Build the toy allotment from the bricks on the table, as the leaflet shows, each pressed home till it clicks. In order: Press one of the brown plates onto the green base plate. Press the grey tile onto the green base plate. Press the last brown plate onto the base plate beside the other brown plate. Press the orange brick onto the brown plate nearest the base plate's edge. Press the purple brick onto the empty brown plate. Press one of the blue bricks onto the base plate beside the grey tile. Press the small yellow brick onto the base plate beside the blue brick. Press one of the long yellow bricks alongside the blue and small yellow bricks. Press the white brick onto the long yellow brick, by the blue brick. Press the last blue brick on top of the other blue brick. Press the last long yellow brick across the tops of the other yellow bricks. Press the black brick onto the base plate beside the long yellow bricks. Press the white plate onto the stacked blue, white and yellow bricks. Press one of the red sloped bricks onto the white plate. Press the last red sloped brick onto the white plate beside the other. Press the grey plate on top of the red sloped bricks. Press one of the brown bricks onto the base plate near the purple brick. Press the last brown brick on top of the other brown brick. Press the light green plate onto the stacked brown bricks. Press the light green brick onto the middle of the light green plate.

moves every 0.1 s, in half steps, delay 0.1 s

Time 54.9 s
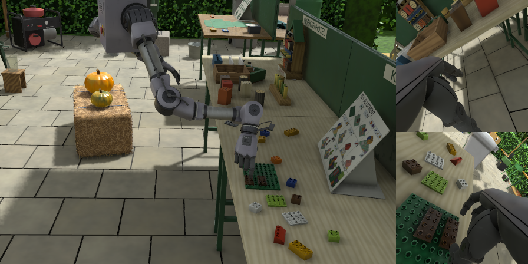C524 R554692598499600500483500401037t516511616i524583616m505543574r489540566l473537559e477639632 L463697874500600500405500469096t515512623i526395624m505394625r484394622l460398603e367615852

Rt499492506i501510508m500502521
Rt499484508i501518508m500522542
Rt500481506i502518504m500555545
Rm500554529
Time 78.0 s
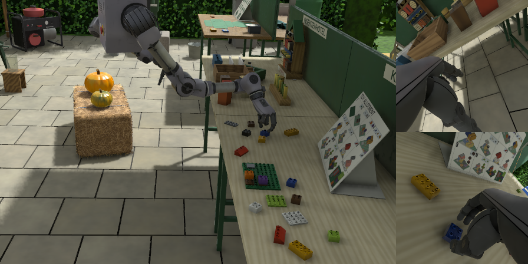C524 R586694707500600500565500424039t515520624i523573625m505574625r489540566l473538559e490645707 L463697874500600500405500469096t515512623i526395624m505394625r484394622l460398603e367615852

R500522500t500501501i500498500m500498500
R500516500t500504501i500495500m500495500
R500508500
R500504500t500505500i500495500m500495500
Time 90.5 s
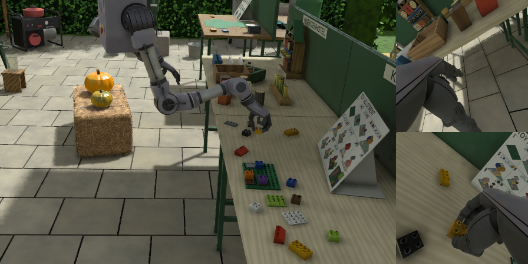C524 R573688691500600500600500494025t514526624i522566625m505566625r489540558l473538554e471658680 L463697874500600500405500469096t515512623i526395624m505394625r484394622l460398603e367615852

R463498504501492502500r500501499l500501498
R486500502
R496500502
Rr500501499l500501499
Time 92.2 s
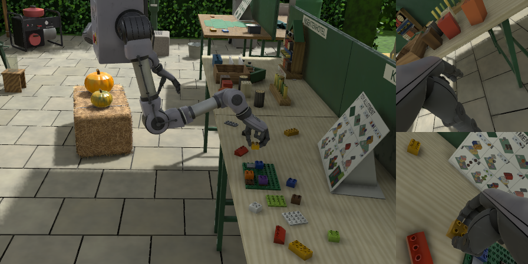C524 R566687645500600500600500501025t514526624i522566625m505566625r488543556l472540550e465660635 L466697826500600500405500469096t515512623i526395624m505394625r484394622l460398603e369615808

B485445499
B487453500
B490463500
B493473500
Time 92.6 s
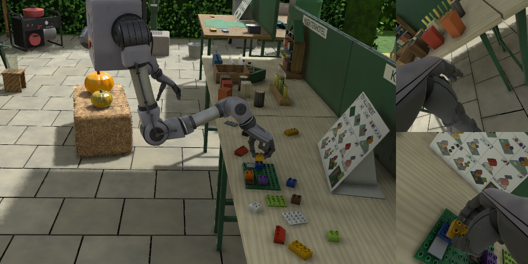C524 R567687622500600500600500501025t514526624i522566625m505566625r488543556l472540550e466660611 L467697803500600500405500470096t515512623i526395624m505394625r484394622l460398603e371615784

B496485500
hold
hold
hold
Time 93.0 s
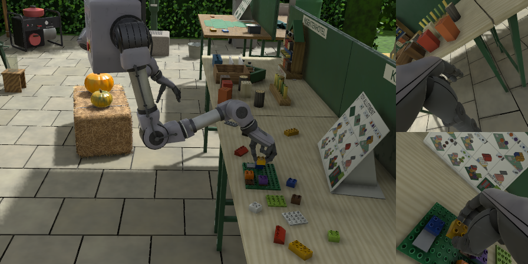C524 R568687616500600500600500501025t514526624i522566625m505566625r488543556l472540550e467660603 L467697798500600500405500470096t515512623i526395624m505394625r484394622l460398603e371615776

hold
hold
Rt506533487
hold
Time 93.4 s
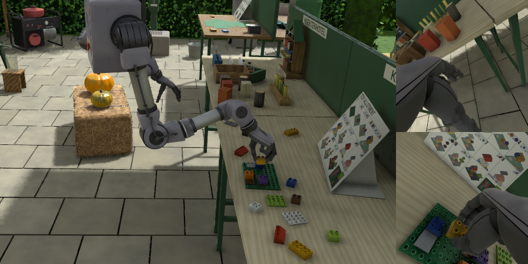C524 R568687616500600500600500501025t514526624i522566625m505566625r488543556l472540550e466660603 L467697798500600500405500470096t515512623i526395624m505394625r484394622l460398603e371615776

hold
R500506500
R501514502
R502524504
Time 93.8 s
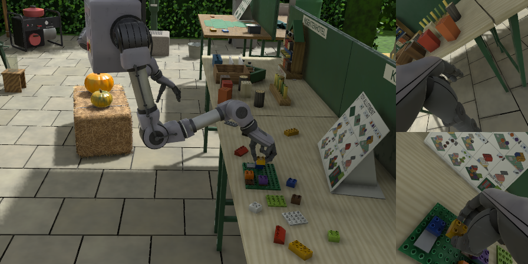C524 R568688616500600500600500501025t516526624i522566625m505566625r488543556l472540550e466660603 L467697798500600500405500470096t515512623i526395624m505394625r484394622l460398603e371615776

R502530504502500499500
R502530504
R501526502
R501518502
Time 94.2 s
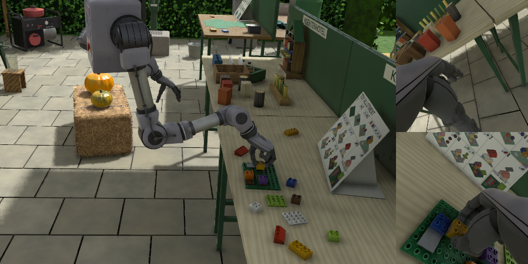C524 R568694617500600501600500501025t516526624i522566625m505566625r488543556l472540550e465660604 L467697798500600500405500470096t515512623i526395624m505394625r484394622l460398603e371615776

R501510502
R501506502
R500506500
hold
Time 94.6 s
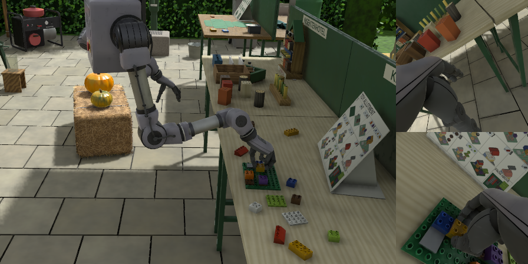C524 R568696617500600501600500501025t516526624i522566625m505566625r488543556l472540550e465660604 L467697798500600500405500470096t515512623i526395624m505394625r484394622l460398603e371615776

hold
Rt503533487
hold
hold
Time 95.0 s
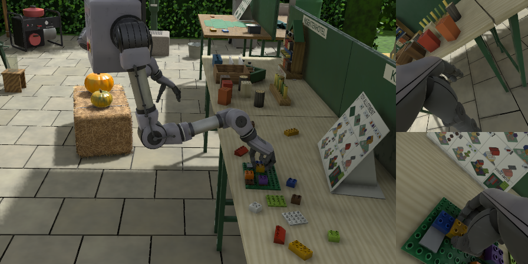C524 R568696617500600501600500501025t515526624i522566625m505566625r488543556l472540550e465660604 L467697798500600500405500470096t515512623i526395624m505394625r484394622l460398603e371615776

R497502499
R497504499
R497508499
R496512500
R494516500
R493520499
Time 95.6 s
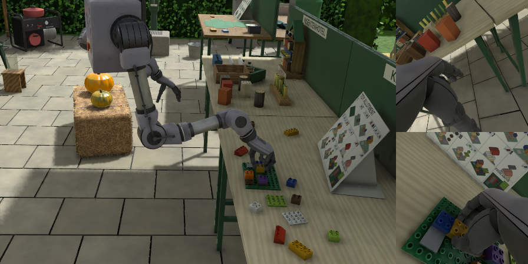C524 R568696617500600501600500501025t515526624i522566625m505566625r488543556l472540550e464660604 L467697798500600500405500470096t515512623i526395624m505394625r484394622l460398603e371615776

R493520499
R491518499
hold
hold
R496510500t502517495i499490497m500492497
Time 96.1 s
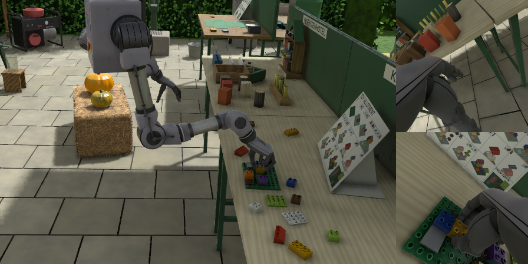C524 R568697617501600501600499501025t515526624i522566625m505566624r488543556l472540550e464661604 L468697798500600500405500470096t515512623i526395624m505394625r484394622l460398603e371615776

R499502498t500499500i500499500m500499500
R500500500i500501500m500501500
R500500500
R500500500t500501500i500501500m500501500
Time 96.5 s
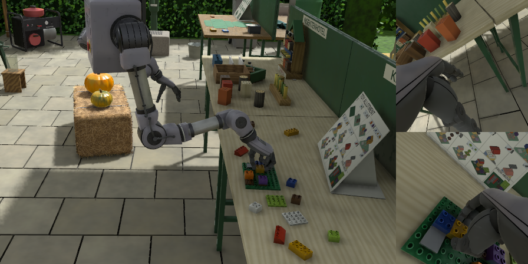C524 R568697617500600501600500501029t515523624i522568625m505568625r488543556l472540550e465661604 L467697798500600500405500470096t515512623i526395624m505394625r484394622l460398603e371615776

Rt500500499i500501500m500501500
Rt500497500i500504500m500504500
R500498500i500503500m500503500
R500488500t500494500i501506500m500506500r500499503l500499503
R501474497t500493500i501508500m500508500r500499505l500499504
R503460481500504500500t500491500i501510500m500511500r500499506l500499505
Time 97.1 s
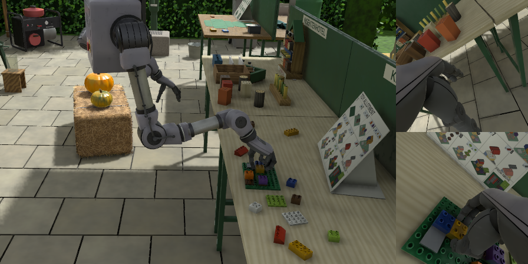C524 R568696617500600501600500501037t515520624i523572625m505572625r488542556l472540551e465660604 L467697798500600500405500470096t515512623i526395624m505394625r484394622l460398603e371615776

R506452463500508500500t500490500i501511500m500511500r500499506l500499505
R509464433500514500500t500490500i501511500m500511500r500499505l500499504
R511482411500520500500t500492500l500499503
R511494396500524500500r500499502l500499502
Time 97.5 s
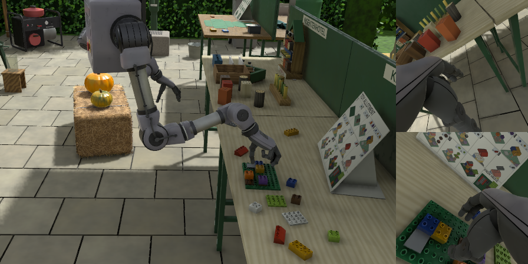C524 R569688610500600501600500495062t515509624i524586625m505585625r489541564l473539557e467659597 L467697798500600500405500470096t515512623i526395624m505394625r484394622l460398603e371615776

R511500391500524500500i500501500
R514502392498524501500
R515500394498524501500
R514500392500526500500
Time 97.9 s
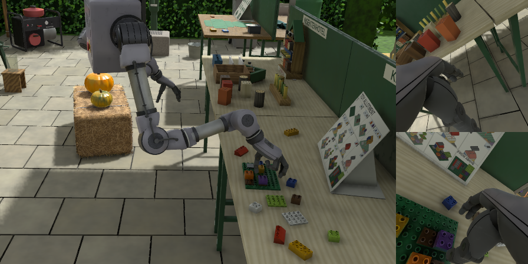C524 R572687588500600501598500478070t515504624i524589625m505589625r489540566l473538559e469654577 L467697798500600500405500470096t515512623i526395624m505394625r484394622l460398603e371615776

R512500389500526500500
R512500389499524498500
R513500391497524499500
R512500393498526501500
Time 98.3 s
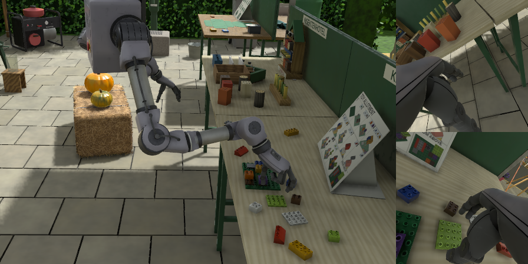C524 R574687565500600501592500461070t515504624i524589625m505589625r489540566l473538559e471646561 L467697798500600500405500470096t515512623i526395624m505394625r484394622l460398603e371615776

R513498395500524500500
R514498392500524500500
R512500389498526501500
R513500391497526499500
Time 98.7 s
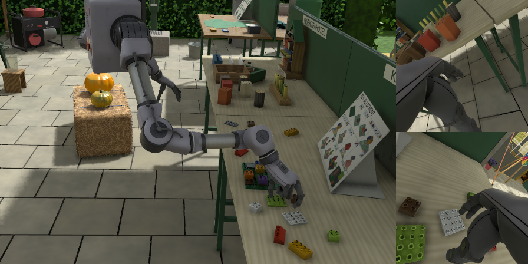C524 R577687546500600501585500447070t515504624i524589625m505589625r489540566l473538559e474637551 L467697798500600500405500470096t515512623i526395624m505394625r484394622l460398603e371615776

R512500393499524498500
R512500393500524500500
R514500392498524501500
R514500403497522499500
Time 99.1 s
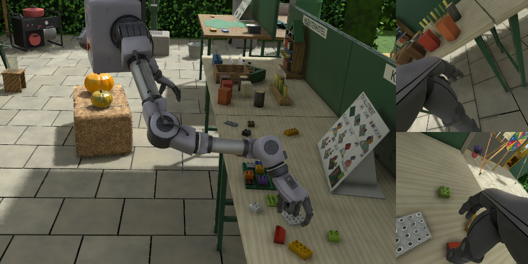C524 R580687520500600501572501431070t515504624i524589625m505589625r489540566l473538559e480631549 L467697798500600500405500470096t515512623i526395624m505394625r484394622l460398603e371615776

R511504417497520499500
R506512437498516501500
R505518459498510501500
R504518483
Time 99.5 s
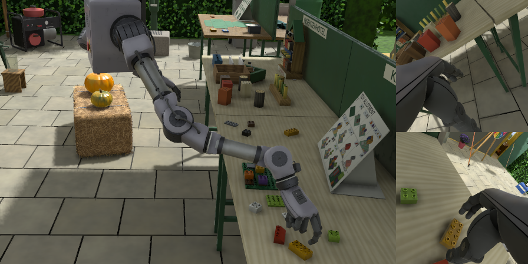C524 R582688502500600501562501421070t515504624i524589625m505589625r489540566l473538559e491628553 L467697798500600500405500470096t515512623i526395624m505394625r484394622l460398603e371615776

R500514496
hold
hold
hold
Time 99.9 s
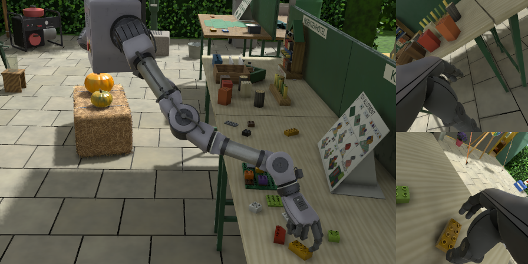C524 R582691499500600500560500420070t515504624i524589625m505589625r489540566l473538559e495628555 L467697798500600500405500470096t515512623i526395624m505394625r484394622l460398603e371615776

R503506501
R503514501
R503522501
R501528502
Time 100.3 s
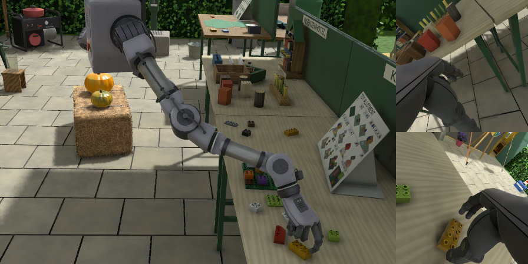C524 R582692500500600500561500420070t515504624i524589625m505589625r489540566l473538559e496628557 L467697798500600500405500470096t515512623i526395624m505394625r484394622l460398603e371615776

R502526499
R500522500t500504500i500498500m500498500
R500516500t500507500i500495500m500495500
R500510500t500507500
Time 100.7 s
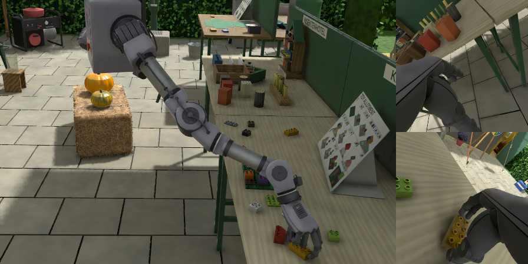C524 R583697500500600500561500420069t515504624i524589625m505589625r489540566l473538559e500628560 L467697798500600500405500470096t515512623i526395624m505394625r484394622l460398603e371615776

Rt500506500i500495500m500495500
Rt500501500i500499500m500495500
Rt501508500i500497500m500497500
Rt502522498i499490500m500492499r500501498l500500498
Rt503535494i499484499m500486497r500500497
Rt503537492i499482498m500483496r500500497l500500497
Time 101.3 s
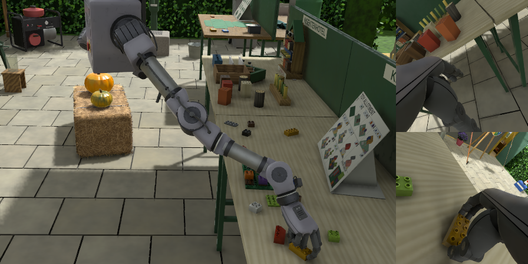C524 R583698500500600500561500420059t515510624i524585625m505584625r489540565l473538559e501627562 L467697798500600500405500470096t515512623i526395624m505394625r484394622l460398603e371615776

Rt503537491i498480497m500481496r500500497
Rr500500497l500500498
Rr500500497l500500498
Rr500500497l500500498
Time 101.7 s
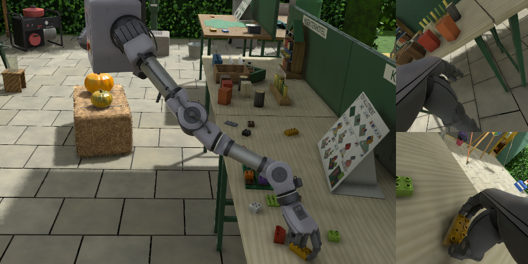C524 R583698500500600500560500420057t514512624i524584625m505584625r489540561l473538556e501627562 L467697798500600500405500470096t515512623i526395624m505394625r484394622l460398603e371615776

hold
R499488498r500501497l500501498
R498472501
R499450513500502500500
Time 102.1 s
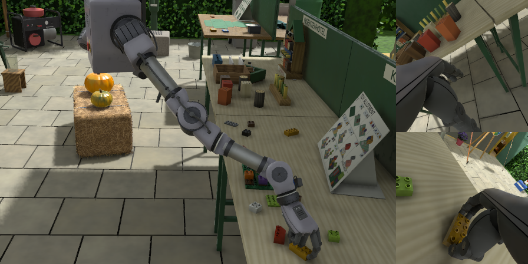C524 R583698500500600500560500420057t514512624i524584625m505584625r488540558l473538554e501627561 L467697798500600500405500470096t515512623i526395624m505394625r484394622l460398603e371615776

R499440533500504500500t504537491r500501499l500501498
R497450566500508500500
R495470593500514500500
R493490609500516500500
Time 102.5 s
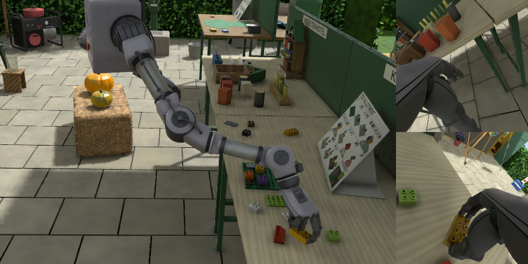C524 R582687506500600499558499418057t514512624i524584625m505584625r488542556l472539551e490630554 L467697798500600500405500470096t515512623i526395624m505394625r484394622l460398603e371615776

R495498613503516501500
R495500613503518501500
R496500614503518501500
R496502616500518500500
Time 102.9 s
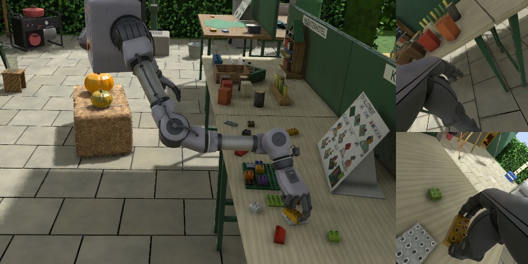C524 R581685529500600500548500412057t514512624i524584625m505584625r488542556l472539551e487638560 L467697798500600500405500470096t515512623i526395624m505394625r484394622l460398603e371615776

R497502614500516500500
R496500614501516502500
R495500613501518502500
R497500612500518500500
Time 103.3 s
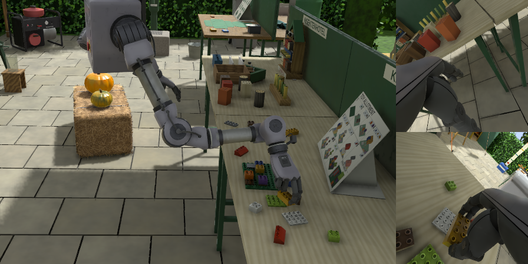C524 R580685553500600500536500407057t514512624i524584625m505584625r488542556l472539551e488646576 L467697798500600500405500470096t515512623i526395624m505394625r484394622l460398603e371615776

R497502614500516500500
R496502614501516502500
R493502613501518502500
R495500613500518500500
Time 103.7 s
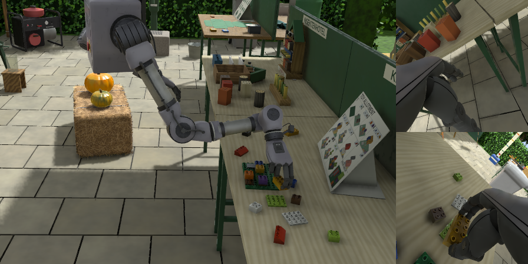C524 R579686576500600500525500403057t514512624i524584625m505584625r488542556l472539551e492650596 L467697798500600500405500470096t515512623i526395624m505394625r484394622l460398603e371615776

R494500611500516500500
R495500613502516499500
R494502611503518501500t505537491r500501500l500501500
R495502604501516502500
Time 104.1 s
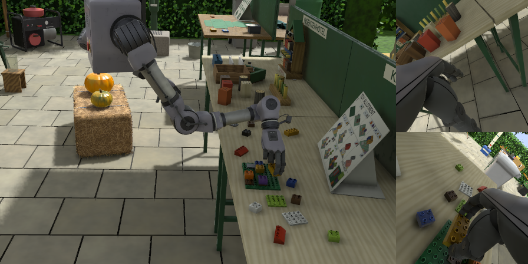C524 R578685599500600500512500401057t514512624i524584625m505584625r488542556l472539551e494649615 L467697798500600500405500470096t515512623i526395624m505394625r484394622l460398603e371615776

R496504590500514500500
R497512566500510500500
R498520542500506500500
R500518522
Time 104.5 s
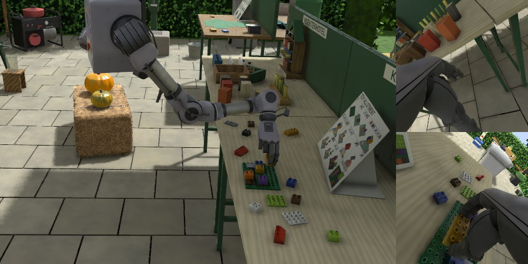C524 R577687618500600500502500400057t515511624i524584625m505584625r488543556l472540551e496644629 L467697798500600500405500470096t515512623i526395624m505394625r484394622l460398603e371615776

R499512509
R500506500503500501500
hold
hold
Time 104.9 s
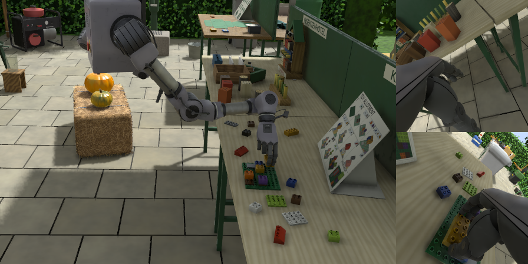C524 R577689621500600500501500400057t515511624i524584625m505584625r488543556l472540551e496643631 L467697798500600500405500470096t515512623i526395624m505394625r484394622l460398603e371615776

hold
R498506501
R498510501497500499500
R496518502
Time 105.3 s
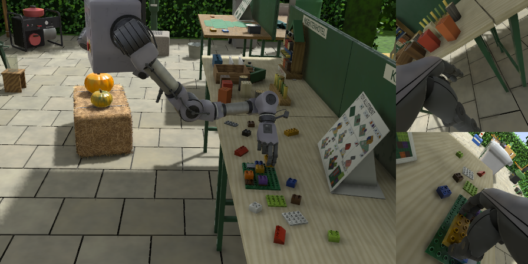C524 R577690621500600501501501400057t515511624i524584625m505584625r488543556l472540551e496643631 L467697798500600500405500470096t515512623i526395624m505394625r484394622l460398603e371615776

R496522502
R498522501
R500516500
R500510500
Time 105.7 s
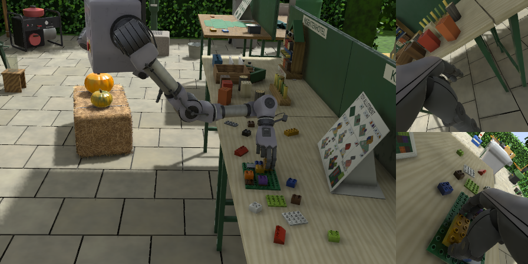C524 R576694621500600499501499400057t515511624i524584625m505584625r488543556l472540551e496644631 L467697798500600500405500470096t515512623i526395624m505394625r484394622l460398603e371615776

R497508499
R497506499
R498506501
hold
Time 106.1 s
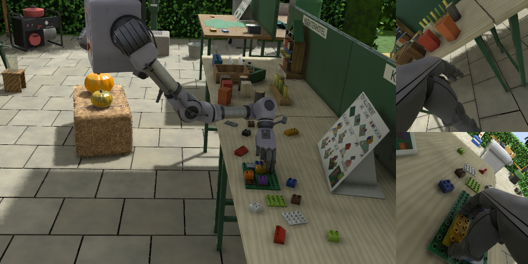C524 R576696621500600499501499400057t515511624i524584625m505584625r488543556l472540551e496644631 L467697798500600500405500470096t515512623i526395624m505394625r484394622l460398603e371615776

hold
R500502500
R500498500
R501498502
hold
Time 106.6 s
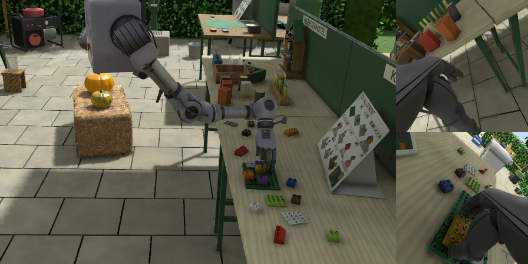C524 R576695621500600500501500400057t515511624i524584625m505584625r488543556l472540551e496644631 L467697798500600500405500469096t515512623i526395624m505394625r484394622l460398603e371615776

R501500502
R501502502
R498504501
hold
